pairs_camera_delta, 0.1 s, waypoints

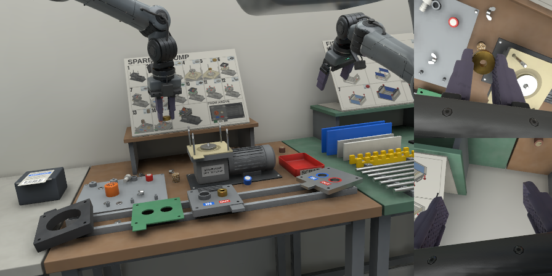R 426 -196 1168, 2 62 78, -88 39 -28, 94. L -130 -72 1091, 0 89 45, 93 -16 32, 27. Base. Camera 1268, -9 -97 -24

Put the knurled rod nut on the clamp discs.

R: position x=+1 y=-1 z=+0 rotation rx=-0.4 ry=+0.0 rz=+0.2 | L: position x=+51 y=+8 z=-8 rotation rx=-0.5 ry=-5.8 rz=-1.5 grip=-6 | base forward=+0 left=+0 turn_left=+0.0
